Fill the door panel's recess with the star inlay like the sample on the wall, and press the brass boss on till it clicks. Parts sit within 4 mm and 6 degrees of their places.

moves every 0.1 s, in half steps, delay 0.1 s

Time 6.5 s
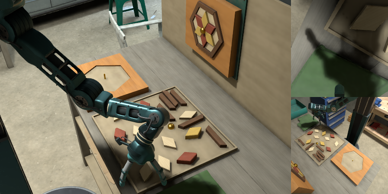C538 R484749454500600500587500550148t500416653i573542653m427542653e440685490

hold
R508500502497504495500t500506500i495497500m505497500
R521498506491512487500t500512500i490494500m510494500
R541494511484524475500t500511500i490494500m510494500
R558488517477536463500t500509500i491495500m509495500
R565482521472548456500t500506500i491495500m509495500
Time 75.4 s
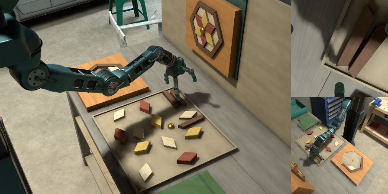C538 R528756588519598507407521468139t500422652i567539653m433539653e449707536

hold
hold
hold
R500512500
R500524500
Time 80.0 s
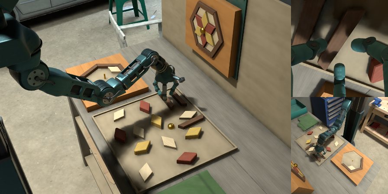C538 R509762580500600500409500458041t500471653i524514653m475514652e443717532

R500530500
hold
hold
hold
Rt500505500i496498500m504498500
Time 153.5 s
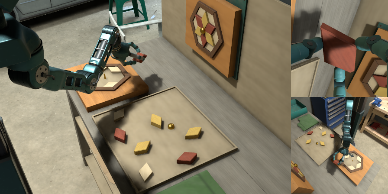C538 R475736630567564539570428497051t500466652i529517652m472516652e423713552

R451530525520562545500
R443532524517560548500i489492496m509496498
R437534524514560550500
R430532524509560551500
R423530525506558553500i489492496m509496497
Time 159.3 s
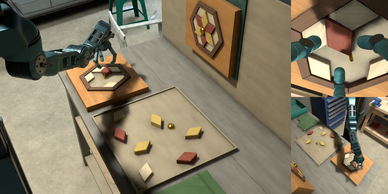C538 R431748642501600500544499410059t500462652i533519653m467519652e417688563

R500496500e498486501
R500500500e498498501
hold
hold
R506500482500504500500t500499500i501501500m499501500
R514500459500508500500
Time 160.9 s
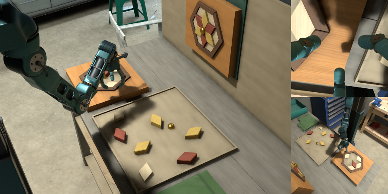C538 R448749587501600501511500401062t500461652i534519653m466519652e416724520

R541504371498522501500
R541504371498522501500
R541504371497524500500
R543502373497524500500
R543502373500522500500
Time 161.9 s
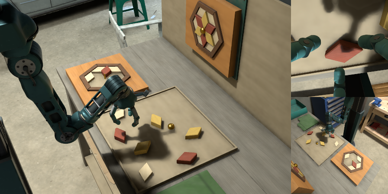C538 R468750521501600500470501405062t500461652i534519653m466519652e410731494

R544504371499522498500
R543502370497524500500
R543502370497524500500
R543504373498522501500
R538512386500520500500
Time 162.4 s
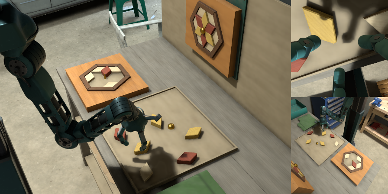C538 R479751488500600501451501413062t500461652i534519653m466519652e417729485

R531522407499516498500
R520534441497510500500
R509540473497504500500
R504528492
hold
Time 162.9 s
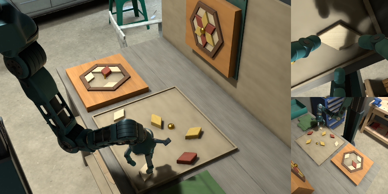C538 R484758471500600500443500418062t500461652i534519653m466519652e419728481

hold
hold
R504518502
R505536503
R505546503
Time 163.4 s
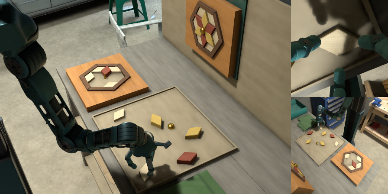C538 R485762472500600500443500418062t500461652i534519653m466519652e418728481

R504540502
R500526500
hold
hold
hold
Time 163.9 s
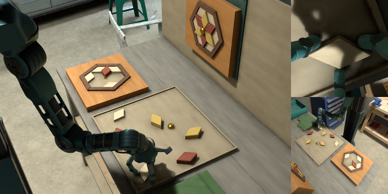C538 R485768472500600500443500418062t500461652i534519653m466519652e417729482

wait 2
Rt500504500i496497500m504498500
hold
Rt500504500i496497500m504498500
Rt500504500i497498500m504498500
Rt500501500i497498499m503498499
Rt500504499i493496498m507496498
Rt500507498i489494496m511493496
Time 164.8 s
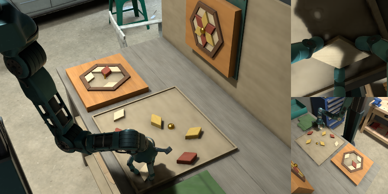C538 R485768472500600500443500418053t500465652i530517653m470517653e417729482

Ri489494496
R500488500t500507498
R500468500i491495497
R497444510500498500500
R490426526500494500500m511493496
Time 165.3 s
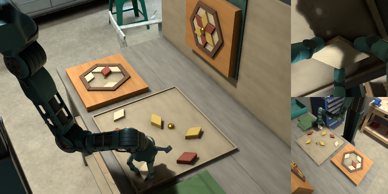C538 R485763472500600500443500418051t500466652i528516652m470517652e418728481

R478430556500486500500
R462454591500476500500
R449480616501468502500
R445494627501466502500
R444498630501466502500
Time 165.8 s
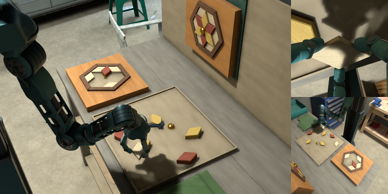C538 R477751492501600500459500409050t500466652i528516652m470517652e414730488

R444500630501466502500
R446502629501466502500
R444502630501466502500
R446500632503466500500
R446500632503466500500
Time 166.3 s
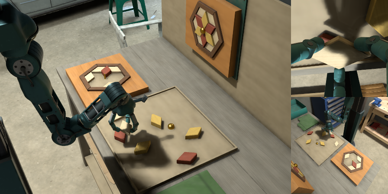C538 R462751525500600499488499401050t500466652i528516652m470517652e408731496

R446502632503466500500
R446502632501466502500
R446500632503466500500
R446500632503466500500
R446500632503466500500
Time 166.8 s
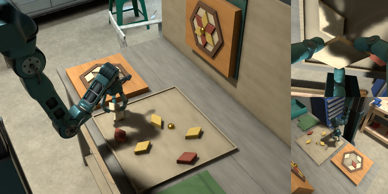C538 R448751558500600500518500402050t500466652i528516652m470517652e410729507

R447500633501466502500
R447500633501466502500
R447500633503466500500
R446500632503466500500
R446500632503466500500
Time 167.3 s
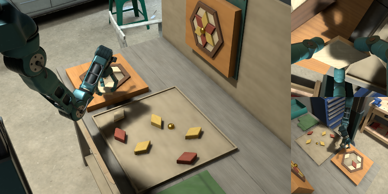C538 R434751592500600499547499412050t500466652i528516652m470517652e413722528

R449502623502468499500
R455508609502472499500
R469520577503478500500
R485534542
R497534515503496500500
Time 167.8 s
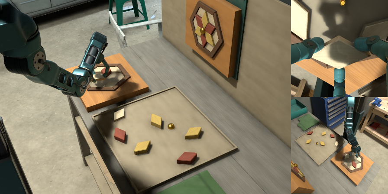C538 R423754618500600499567499426050t500466652i528516652m470517652e413711544

R501518504i491496498m511492496
Ri491496498m511492496
Ri491496497m511492496
Ri491496497m511492496
R500504500i491496497m511492496
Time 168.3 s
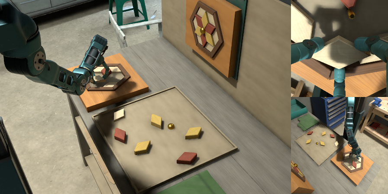C538 R423757619500600500567500426050t500466652i528516652m470517652e413712544

R503508500503500500500i491496497m511492496
R503514500i491496497m511492496
R502518499i491496497m511492496
R500518500500508500500i491496497m511492496
R500516500501524502500i491496497m511492496
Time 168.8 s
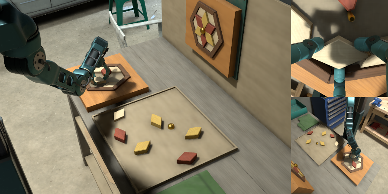C538 R423761619500600502567501426050t500466652i528516652m470517652e413712543

R500512500501536502500i491496497m511492496
R499510498502540499500i491497497m511492496
R499508498502530499500i491497498m511492496
R500504500500516500500i491497498m511492496
R501500502500504500500i491497498m511492496
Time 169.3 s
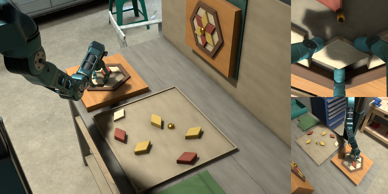C538 R423763619500600502544502410051t500466652i528516652m470517652e410716540

Ri491497497m511492496
Ri491497497m511492496
Rt500503499i495498499m506496498
Rt500501500i500500501m501500500
Rt500499500i501501500m499500500
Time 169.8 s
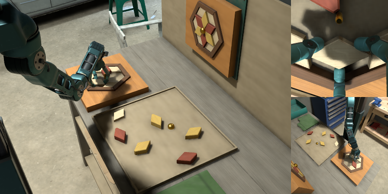C538 R423763619500600502544502410052t500466652i529517653m470517652e410716540

Rt500498500i501501500m499501500
Rt500497500i502501500m499501500
Ri502501500m499501500
Rt500499500
Ri502501500
R500500500492500503500t500499500i502501500
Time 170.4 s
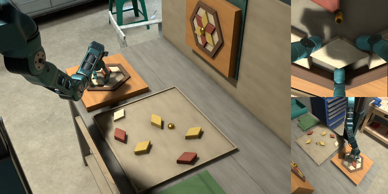C538 R423763619500600502544502410057t500463652i531518653m468519653e410716540

R498496501482500509500
R501494504475500514500
R502492503472500519500
R500492500472500519500
R498492497475500517500
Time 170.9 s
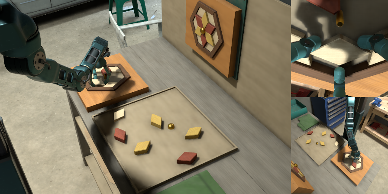C538 R423762619489598484545490411059t500462652i533519653m468519653e415704551

R491496489483500511500
R487496480
R485500474498500501500
R486500475
R489500483
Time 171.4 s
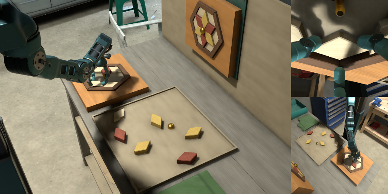C538 R420761615483595474545485412059t500462652i533519653m468519653e415704551

R494500492
hold
hold
R501498502
R504496505
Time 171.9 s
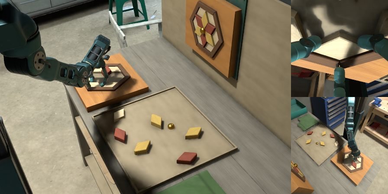C538 R419761613483595474545484412060t500462652i533519653m468519653e415706550

R505496506
hold
R501500502
hold
hold
R500484500t500499501m499501500
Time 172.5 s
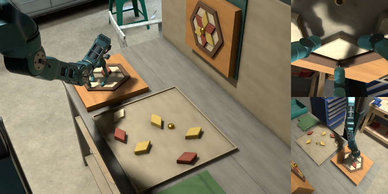C538 R419761614483595474545484412060t500462652i533519653m468519653e415704551

R502466499
R504454492502502499500
R511456481502504499500
R525470457505508496500
R539486434509512495500
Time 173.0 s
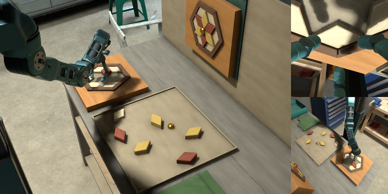C538 R421752612483596476544485411061t500461653i533519653m467519653e416708548

R551498412509518493500
R554500404511520491500
R558500402510520490500
R558500402510520490500
R557500404510520490500
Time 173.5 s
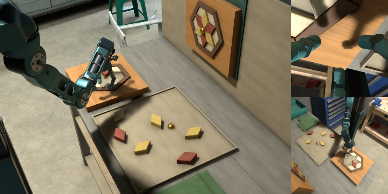C538 R434751589488599488528492404061t500461653i533519653m466519653e416722526

R557500404509518488500
R557500404509518488500
R556504406507520487500
R548514419506518488500
R537526438504512492500
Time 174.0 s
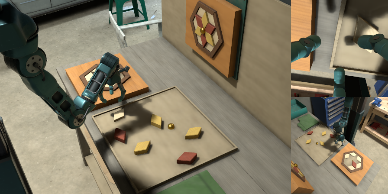C538 R449752565497600499510499401061t500461653i533519653m466519653e412729508

R522536463501506494500
R510536484500504497500
R503524498
hold
hold
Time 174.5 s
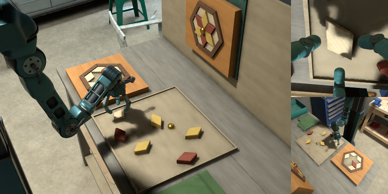C538 R453759558500600500505500400061t500461653i533519653m466519653e408730503

hold
hold
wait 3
R500516500
R500534500
R500544500
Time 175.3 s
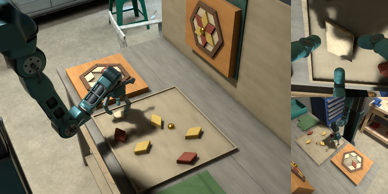C538 R453762558500600500505500400061t500461653i533519653m466519653e407731502

R500540500
R500524500
hold
R500500500
hold
Rt500504500i497498500m503499500
Rt500506500i495497500m504497500
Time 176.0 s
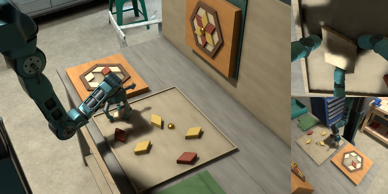C538 R453767558500600500505500400061t500461653i533519653m467519653e406731501

Rt500506500
Rt500502500i499499500m501499500
Rt500504498i495497498m505497498
Rt500508497i490494496m509495497
R500496500t500509497i488493496m511494497
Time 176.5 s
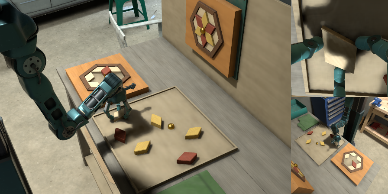C538 R453767558500600500505500400051t500467652i530517652m470517652e406731501

R500480500m510494497
R500458503
R499436518500498500500
R495424539i488493496
R490440579500496500500
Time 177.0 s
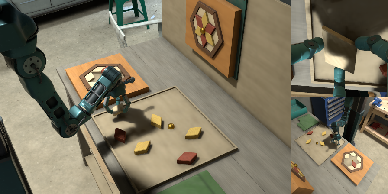C538 R453756562500600501506500400050t500467652i530517652m471517652e410730506

R485466611498494501500
R483488630498494501500
R483496638500494500500
R482498639502492499500
R482498639503492500500
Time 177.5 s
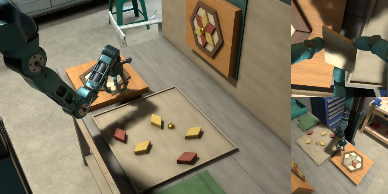C538 R449751594500600499512499401050t500467652i530517652m471517652e418721527

R483500638503494500500
R484502635503494500500
R485506621502494499500
R488514598502496499500
R494528561
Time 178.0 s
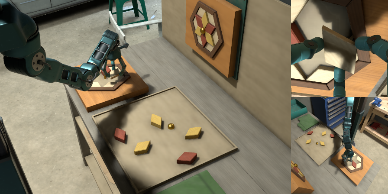C538 R444752626500600499517499401050t500467652i530517652m471517652e420704550

R498536527504498499500m510496497
R502528506m510496497
Rm510496497
Rm510496497
Rm510496497
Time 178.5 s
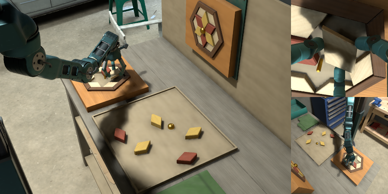C538 R444757630500600500518500402050t500467652i530517652m471517652e421702552

Rm510496497
R502506499m511496497
R502514499499500498500m511496497
R500518500m511496497
R500518503499498498500m511496497
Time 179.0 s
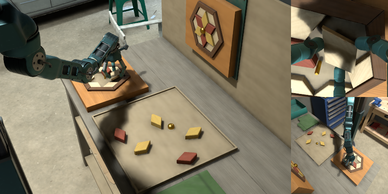C538 R444760629501600500518500402050t500467652i530517652m471517652e420702552

R498516501500484500500m511496497
R500514500500470500500m511496497
R502510499500462500500m511497497
R502508499500464500500m511497497
R499506498501476502500m511497497
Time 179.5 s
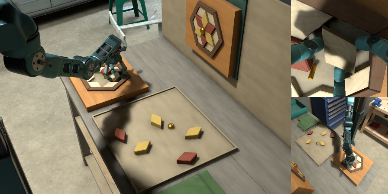C538 R444763630501600500541499409050t500467652i530517652m471517652e423697554

Rm511497497
Rm511497497
Rm511497497
Rm511497497
Rm511497497
Rm511497497
R502502499m511497497
Rm511497497
Rm511497497
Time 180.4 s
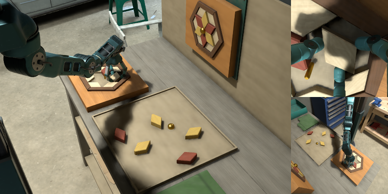C538 R444764629501600500544500410052t500467652i530517652m471517652e424697554

Rt500507498m511497497
Rm511497497
Rt500504499i494497498m506499499
Rt500501500i499500500m501500500
Rt500499500i501500500m499500500
Rt500498500i501501500m499501500
Rt500498500i502501500m498501500
Rt500497500i502501500m498501500
Rm498501500
Ri503502500
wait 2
R500498500498500494500i503502500
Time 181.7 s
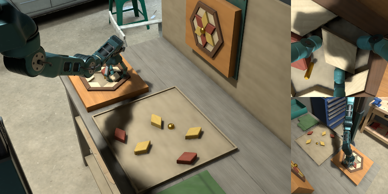C538 R444764629501600500544500410058t500463652i532518652m467519652e424697554

R500494500499500486500
R497492500499500476500
R494492499498500468500i500500501
R497492500497500467500t500499500i499499500
R503494500498500471500
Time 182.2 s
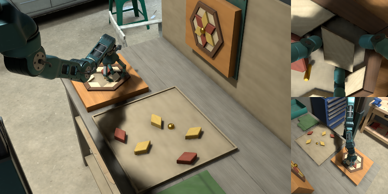C538 R444762629522598498543489410060t500463652i534520653m467519652e417703552

R513496500500500480500
R524500499500500490500
R530500497
R529498498
R519500498
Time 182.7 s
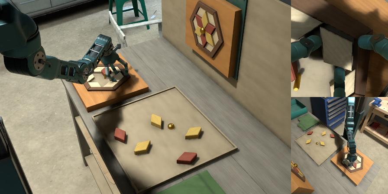C538 R450761629531595498542484411060t500462652i533519652m467519652e417703552

R510500500
hold
hold
R500498500
R494496499
R493496501
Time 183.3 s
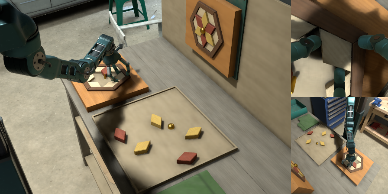C538 R451761629531595498542485410061t500462652i533519652m467519652e417702552

R493498501
hold
hold
hold
R502482499m499500500
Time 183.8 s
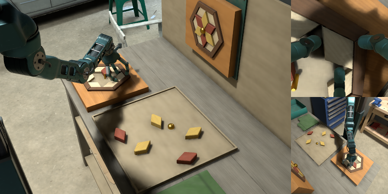C538 R450761629531595498542485410060t500462652i533519652m467519652e417702552

R500464497
R501452489500502500500
R502458470500504503500
R505472438499510506500
R508488407501514507500
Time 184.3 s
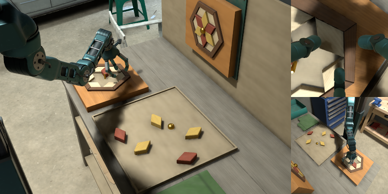C538 R450752623529596497539486409061t500462652i533519652m466519652e417707548

R508498384500516510500
R510500373499518511500
R510502367499518511500
R510502367501518512500
R510502367501520512500
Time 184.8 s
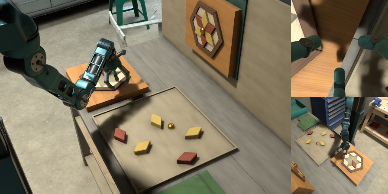C538 R453751591520598495527490404061t500462652i533519652m466519652e415722526

R510502367501520512500
R510502367501518512500
R510502367501518512500
R510500367503518510500
R510500367503520510500
